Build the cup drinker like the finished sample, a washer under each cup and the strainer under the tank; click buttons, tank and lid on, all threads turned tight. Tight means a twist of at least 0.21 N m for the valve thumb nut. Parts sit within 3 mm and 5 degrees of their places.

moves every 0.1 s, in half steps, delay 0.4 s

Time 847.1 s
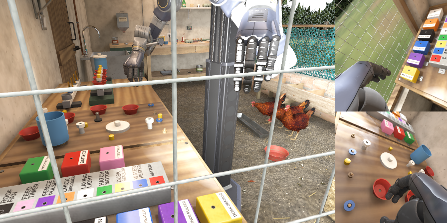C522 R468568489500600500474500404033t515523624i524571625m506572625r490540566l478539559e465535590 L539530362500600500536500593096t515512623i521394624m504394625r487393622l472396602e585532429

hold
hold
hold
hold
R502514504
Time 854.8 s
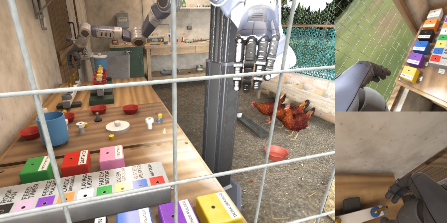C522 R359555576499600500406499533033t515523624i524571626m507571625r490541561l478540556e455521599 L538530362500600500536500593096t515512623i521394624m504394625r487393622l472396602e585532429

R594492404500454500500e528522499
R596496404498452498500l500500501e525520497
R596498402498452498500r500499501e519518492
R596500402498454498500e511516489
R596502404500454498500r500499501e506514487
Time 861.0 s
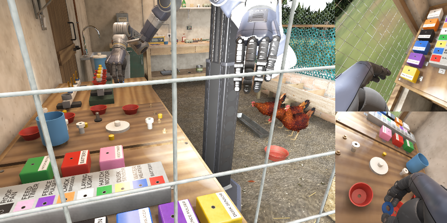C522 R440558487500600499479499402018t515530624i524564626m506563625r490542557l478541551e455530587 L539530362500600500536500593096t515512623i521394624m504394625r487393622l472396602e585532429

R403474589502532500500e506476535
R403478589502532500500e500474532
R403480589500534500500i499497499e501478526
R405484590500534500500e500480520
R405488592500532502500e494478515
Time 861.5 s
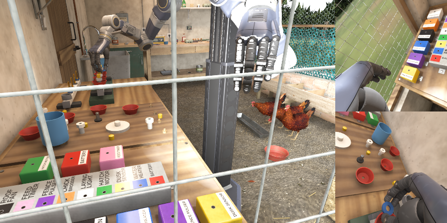C522 R413550511500600500450500413019t515530624i524564626m507564625r490543556l478542551e460525599 L539530362500600500536500593096t515512623i521394624m504394625r487393622l472396602e585532429

R403492591500532502500e491480511
R403498591502534500500e485480506
R403506589502534500500t501509497i499496499m499495498e482480502
R405518588500534502500t501511497i499495499e480484496
R410532582500532502500e481490490
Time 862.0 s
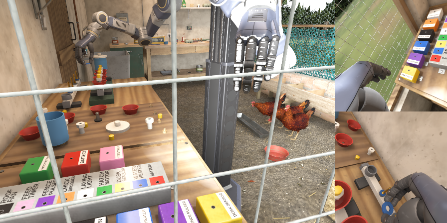C522 R386546536500600499426500433019t514530625i524564625m507564625r490543556l478542551e459519604 L538530362500600500536500593096t515512623i521394624m504394625r487393622l472396602e585532429

R428552568502530502500e484500484
R446564550502526502500e490510481
R470562529502520502500e498516484
R489548511500514502500
R500526502
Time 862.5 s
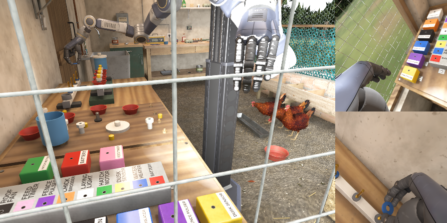C522 R362553559501600499409500459018t515530624i524564626m506564625r490543556l478542551e454516603 L538530362500600500536500593096t515512623i521394624m504394625r487393622l472396602e585532429

R502508498t500507498i500496498m500496498
hold
Ri499497499
Rm500497499
hold
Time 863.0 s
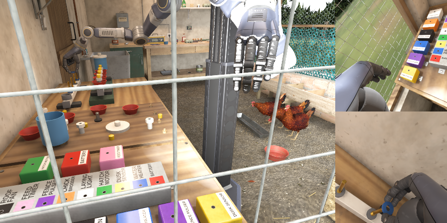C522 R357564563500600500405500469018t515530624i524564625m506563625r490543556l478542551e454519600 L538530362500600500536500593096t515512623i521394624m504394625r487393622l472396602e585532429

R504498498
hold
hold
hold
R502506500
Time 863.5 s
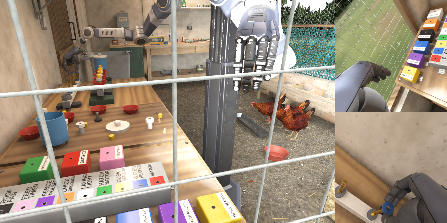C522 R357564562500600500405500469019t514530624i523564625m506564625r490543556l478542551e454519600 L538530362500600500536500593096t515512623i521394624m504394625r487393622l472396602e585532429

R504512500
R504514500
R502514500
R502520500
R502528500
R502536500
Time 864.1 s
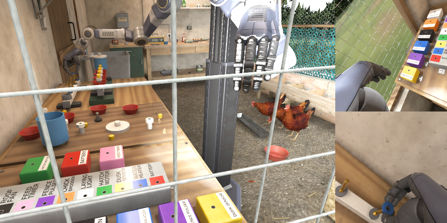C522 R358566562500600500405500469019t514530624i523564625m506564625r490543556l478542551e455520600 L538530362500600500536500593096t515512623i521394624m504394625r487393622l472396602e585532429

R502542500
R502542500
R502534502
R502518502
R502506500
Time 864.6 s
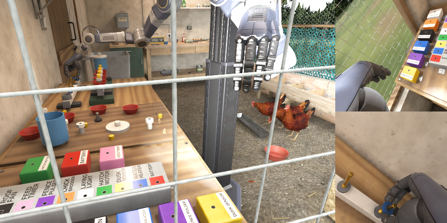C522 R358575562500600500405500469019t514530624i523564625m506564625r490543556l478542551e456523597 L538530362500600500536500593096t515512623i521394624m504394625r487393622l472396602e585532429

hold
hold
R502498500t500505499
Rt500502500i500499500m500499500
R500496502t500499500i500501500m500501500
R502490502t500498500i500502500m500502500e495490506
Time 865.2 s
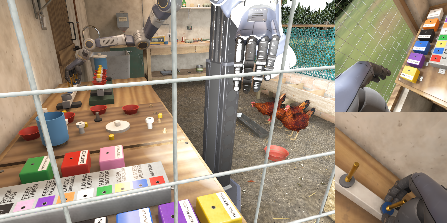C522 R358580562500600500405500469019t514530624i523564625m506564625r490543556l478542551e456524596 L539530362500600500536500593096t515512623i521394624m504394625r487393622l472396602e585532429

R502472500t500497500i500504500m500504500
R502450502500502500500t500496500i500505500m500504500
R502422504500508500500t501495500m500505500r500498503l500500503
R505400509500518500500i500503500r500497504l500499503
R515396530500534500500r500498506l501498506e499472528
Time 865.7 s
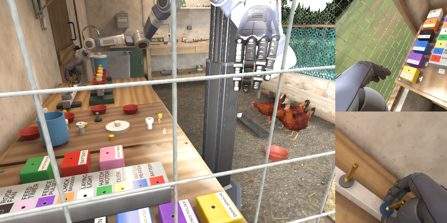C522 R358577562500600500405500469024t514527624i523567625m506566625r490543556l478542551e456523597 L538530362500600500536500593096t515512623i521394624m504394625r487393622l472396602e585532429

R524400553500550500500l500499503e506474533
R534412574500556500500l500500503e514480532
R538426587500556498500r500500502l500500502e519486528
R541440595500558498500r500500502e519486526
R543448600500558498500r500500502e521486527
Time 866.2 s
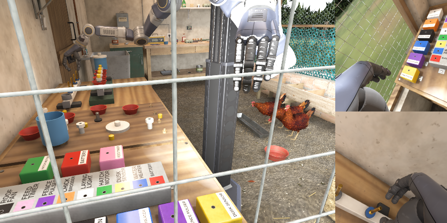C522 R359555567500600500401500489033t515523624i523571625m506571625r490540562l478540556e456517604 L538530362500600500536500593096t515512623i521394624m504394625r487393622l472396602e585532429

R546454604500556498500r500500502l501500501e521488525
R548460606500556498500e520488522
R548466608500558500500e520486522
R546470608500558500500l500499501e518486520
R548474608500556498500e514484518
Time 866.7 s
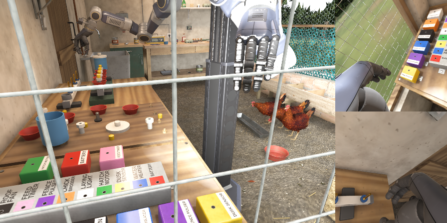C522 R371536594500600500411500546034t515522624i523571625m506571625r490540565l478540559e462514611 L538530362500600500536500593096t515512623i521394624m504394625r487393622l472396602e585532429

R548476608500556498500e512482518
R548482610500556500500e512482518
R548486608502556500500
R546492604502554498500
R542500591500548498500
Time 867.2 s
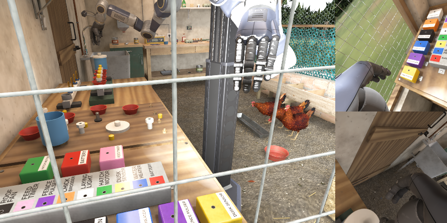C522 R383528621500600499444500583034t515522624i523571625m506571625r490540566l478539560e468510617 L538530362500600500536500593096t515512623i521394624m504394625r487393622l472396602e585532429

R532508568500536500500
R521514543502524500500
R512510519502512500500
R504504504500504500500
R502500500
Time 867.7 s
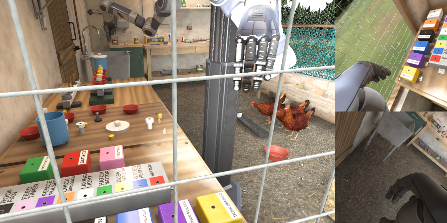C522 R395526648500600500490500599034t515522624i523571625m506571625r490540566l478539560e469507619 L538530362500600500536500593096t515512623i521394624m504394625r487393622l472396602e585532429

hold
hold
Rt500496501i500505501m500496498
Rt500486502i498516502m499483487
Rt500475500i495527500m499475469
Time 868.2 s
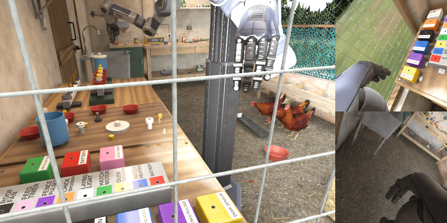C522 R396528652500600500498500600034t515522624i523572625m506571625r490540566l478539560e469507619 L538530362500600500536500593096t515512623i521394624m504394625r487393622l472396602e585532429

Rt500472498i493527497m500478461
Rt500479497i494517496m501491470
Rm501498481
hold
hold
hold
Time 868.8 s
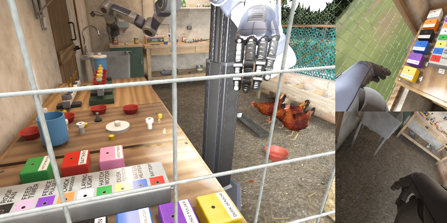C522 R396528652500600500498500600069t515490624i516604624m506543581r490540566l478539560e469507619 L538530362500600500536500593096t515512623i521394624m504394625r487393622l472396602e585532429

R504486480500486500500t500507501i499486502e511498507
R505474456500472500500t500511501i499482497e519500508
R508470428500458500500t500514501i500484495e524510505
R509476406500448500500t500511496i501487484e524520501
R510482394500442500500t500511490i501490486e522522499
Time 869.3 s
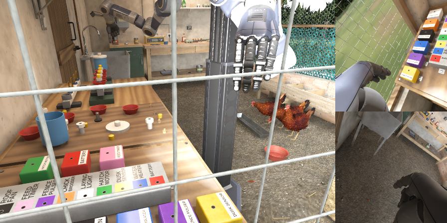C522 R396527650500600500494500600067t515490624i515602624m506543575r490540566l478539560e470507620 L538530362500600500536500593096t515512623i521394624m504394625r487393622l472396602e585532429

R509486390500440500500t501512483i500497492e519520496
R509490388498440500500t500507489i500499497e513516495
R509492388498440500500t500505492e507516493
R509494390498440500500t499501500i500498499m500500499l500500499e501514492
R509496390498440500500t500504499i501495499m500500497r500500498l501501498e497512492
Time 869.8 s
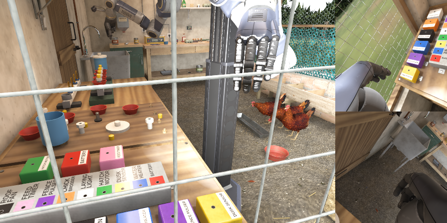C522 R398521625500600501448499585034t516511615i516578609m506543575r490540566l478539560e476511620 L538530362500600500536500593096t515512623i521394624m504394625r487393622l472396602e585532429

R509498390498440500500t500501499i500499500m500501500r500500501l501500500e491510489
R509500390500440500500i500501500r500500501e487508488
R509504390500442500500m500500501r500500501l500500501e483508488
R509506390498442500500e480506486
R508508394498442500500e478508485
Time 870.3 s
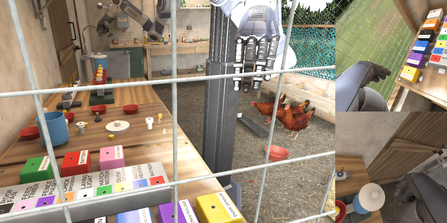C522 R400520595500600500410500544027t515517608i516575607m506543573r490540565l479539559e477515618 L538530362500600500536500593096t515512623i521394624m504394625r487393622l472396602e585532429

R509514404498446500500e478508483
R508520428498458500500
R505520454498470500500
R503512478500484500500
R502504496
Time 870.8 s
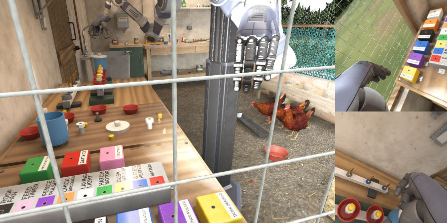C522 R402523565500600501400500491028t516517607i516577607m506543574r490540566l479539560e471517614 L538530362500600500536500593096t515512623i521394624m504394625r487393622l472396602e585532429

R502500502
hold
hold
hold
hold
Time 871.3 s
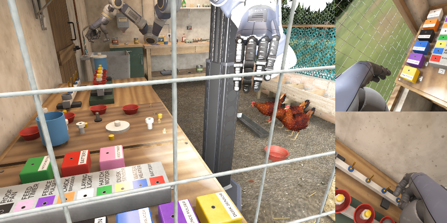C522 R402526559500600501403500477028t516517607i516577607m506543574r490540566l479539560e470519613 L538530362500600500536500593096t515512623i521394624m504394625r487393622l472396602e585532428

R502500504
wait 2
R502498500
hold
B500499500
B498497501
B496493501
B494488502
B492484503
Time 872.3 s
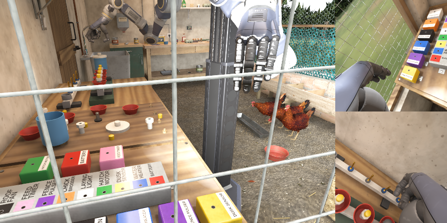C522 R402526559500600501403500477028t516517607i516577607m506543574r490540566l479539560e470519613 L538530362500600500536500593096t515512623i521394624m504394625r487393622l472396602e585532429

B490480503
B488477504
B486473505
B485470505
B483466505
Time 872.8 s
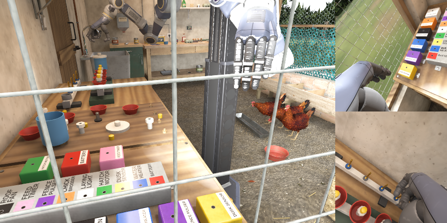C522 R401525567500600501403500476028t516517607i516577607m506543574r490540566l479539560e470519620 L540530371500600500536500593096t515512623i521394624m504394625r487393622l472396602e586532437

B481463506
B479460507
B478457508
B477454508
B475451509
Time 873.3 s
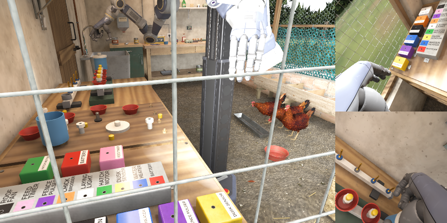C522 R400525582500600501403500474028t516517607i516577607m506543574r490540566l479539560e467519638 L542530389500600500534500594096t515512623i521394624m504394625r487393622l472396602e587532457

B474448509
B472446509
B471444509
B471441510
B470439511
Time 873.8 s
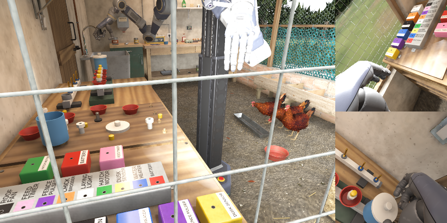C522 R396525609500600501404500470028t516517607i516577607m506543574r490540566l479539560e462519665 L545530422500600500530500595096t515512623i521394624m504394625r487393622l472396602e588532488

B469438511
B468437511
B468436511
B467435511
B467434511
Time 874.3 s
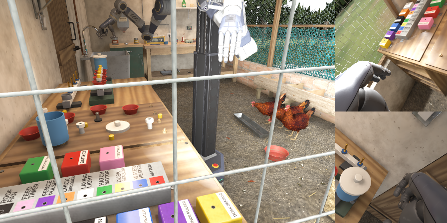C522 R391526641500600501406500467028t516517607i516577607m506543574r490540566l479539560e455519698 L547530459500600500527500596096t515512623i521394624m504394625r487393622l472396602e587532526

B467434512
B466434512
B466434511
B467434511
B467434511
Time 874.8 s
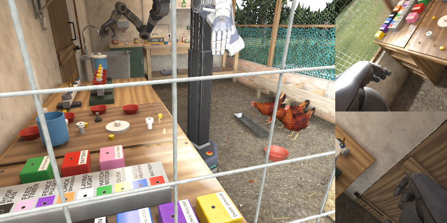C522 R385526671500600501407500463028t516517607i516577607m506543574r490540566l479539560e445519734 L548530496500600500523500597096t515512623i521394624m504394625r487393622l472396602e585532568

B467435511
B468436511
B469437511
B469438511
B469440511
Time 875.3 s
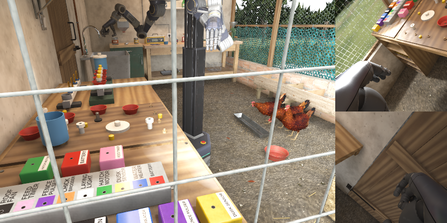C522 R376526708500600500409500459028t516517607i516577607m506543574r490540566l479539560e434519771 L547530541500600500518500598096t515512623i521394624m504394625r487393622l472396602e581532611

B471442510
B472444509
B473447509
B474449509
B475452509
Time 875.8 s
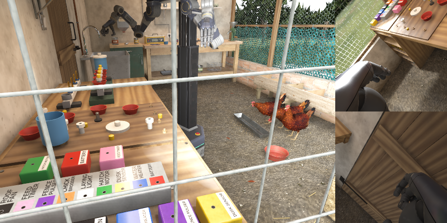C522 R367526739500600500411500455028t516517607i516577607m506543574r490540566l479539560e422519803 L545530579500600500514500599096t515512623i521394624m504394625r487393622l472396602e576532650

B477454508
B478457507
B480460507
B481464505
B483467505
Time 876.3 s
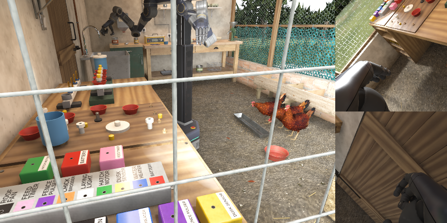C522 R358526763500600500412500452028t516517607i516577607m506543574r490540566l479539560e411519830 L542530609500600500511500599096t515512623i521394624m504394625r487393622l472396602e570532682

B485470506
B488474505
B489478504
B491482503
R510494497 B492486503
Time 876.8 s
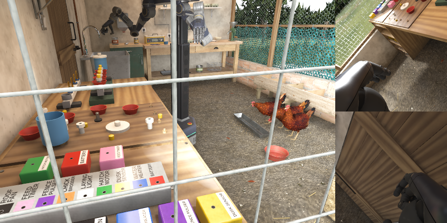C522 R351526780500600500413500450028t516517607i516577607m506543574r490540566l479539560e403519849 L538530630500600500509500600096t515512623i521394624m504394625r487393622l472396602e565532705

B494490502
B496494501
hold
hold
hold
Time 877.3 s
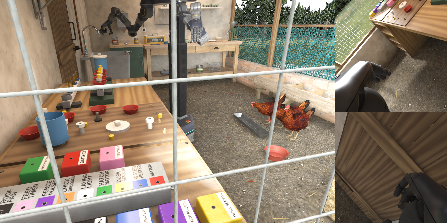C522 R350525787500600500414500449028t516517607i516577607m506543574r490540566l479539560e399519858 L538530639500600500508500600096t515512623i521394624m504394625r487393622l472396602e563532716

hold
hold
hold
hold
hold
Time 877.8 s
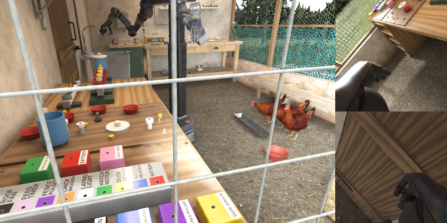C522 R349526787500600501414500449028t516517607i516577607m506543574r490540566l479539560e399519859 L537530639500600500508500600096t515512623i521394624m504394625r487393622l472396602e563532716

hold
hold
R502502502 L502502502
R502508502e500508500 L502508502e500508500
R502514502e498516500 L502514502e500516498
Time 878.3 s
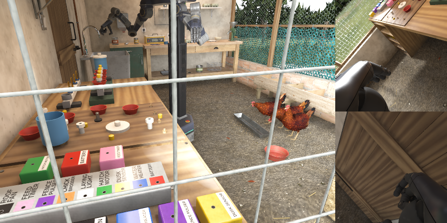C522 R349526787500600501414500449028t516517607i516577607m506543574r490540566l479539560e399519859 L537530639500600500508500600096t515512623i521394624m504394625r487393622l472396602e563532716

R502520502e498522500 L502520502e500522498
R502526502e498528500 L500526502e500528498
R502532502e498534500 L500532502e500534498
R502538502e498538500 L502538502e500538500
R500544500e502542500 L502544500e500542502
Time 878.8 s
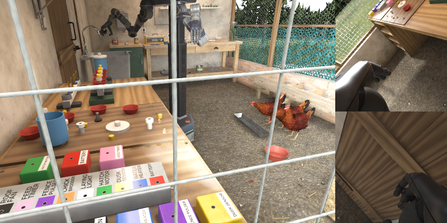C522 R349529787500600501414500449028t516517607i516577607m506543574r490540566l479539560e399522859 L538533639500600500508500600096t515512623i521394624m504394625r487393622l472396602e563535716

R500550502e506548499 L502550502e495546506
R502548502e506548499 L502548502e495546506
R502542502e502542500 L502542502e498542502
R502538502e498538500 L502538500e500538498
R502536502e498538500 L502536500e502538498
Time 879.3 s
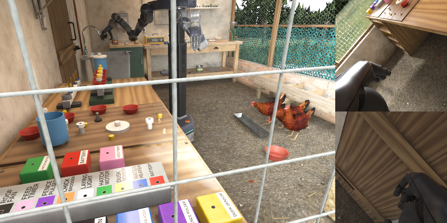C522 R349541787500600500414500449028t516517607i516577607m506543574r490540566l479539560e400533859 L537545639500600500508500600096t515512623i521394624m504394625r487393622l472396602e562546717

R502538502e498538500 L502538502e500538498
R502540502e500540500 L502540502e500540500
R502542502e500542500 L500540502e500542500
R500542502e500542500 L500542502e500542500
R500538500e498540500 L502540502e500540498
